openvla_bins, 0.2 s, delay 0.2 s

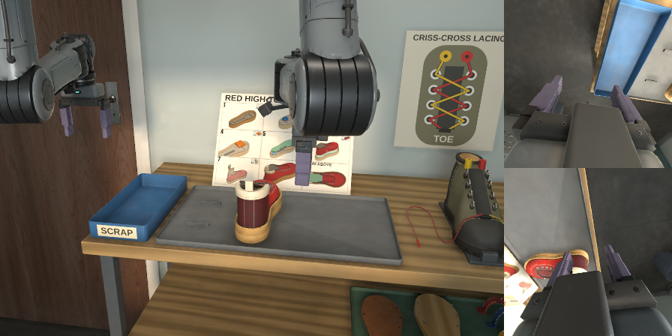R 109 12 965, -1 94 35, -17 34 -92, 63. L -424 -94 1176, 0 94 35, 99 6 -16, 94. Base. Camera 548, 0 -94 -35

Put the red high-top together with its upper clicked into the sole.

128 128 128 128 128 128 255 128 128 128 128 128 128 255 128 128 128
